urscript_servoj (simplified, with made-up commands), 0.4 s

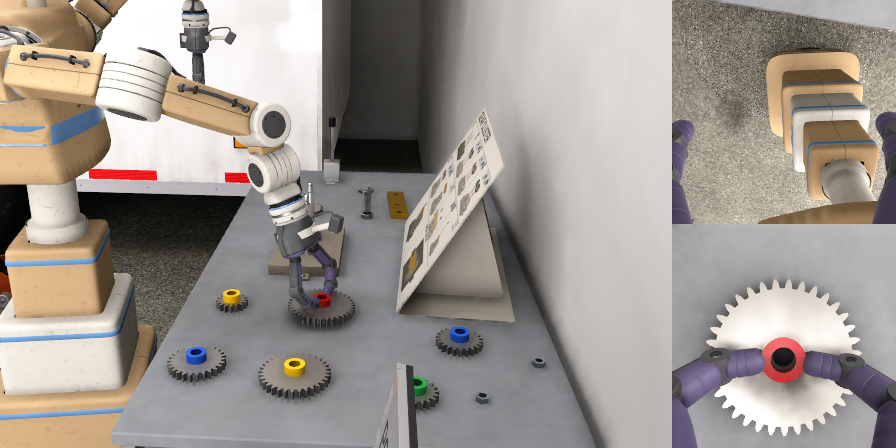R joints 96 42 -119 71 -56 -9 -115, 533 -457 21, 32 -21 -93, -56 -83 0, 23, tips 0 -20 131, 0 19 131. L joints 139 19 -107 116 -69 40 -82, 315 146 254, 0 0 -100, 0 -100 0, 126, tips 0 75 146, 0 -74 147. Torso joints 485. Base. Camera 427 -1492 562, 11 93 -36, 99 -12 1
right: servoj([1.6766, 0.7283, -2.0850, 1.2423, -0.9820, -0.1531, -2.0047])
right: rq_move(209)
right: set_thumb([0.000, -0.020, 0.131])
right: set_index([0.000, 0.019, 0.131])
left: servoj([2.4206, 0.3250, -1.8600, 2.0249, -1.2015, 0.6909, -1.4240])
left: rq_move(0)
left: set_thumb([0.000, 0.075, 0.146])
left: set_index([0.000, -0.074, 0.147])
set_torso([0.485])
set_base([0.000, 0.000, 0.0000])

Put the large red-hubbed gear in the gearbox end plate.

right: servoj([1.6881, 0.7334, -2.0822, 1.2527, -0.9934, -0.1528, -2.0021])
right: rq_move(240)
right: set_thumb([0.000, -0.006, 0.122])
right: set_index([0.000, -0.003, 0.117])
left: servoj([2.4202, 0.3256, -1.8600, 2.0262, -1.2011, 0.6900, -1.4232])
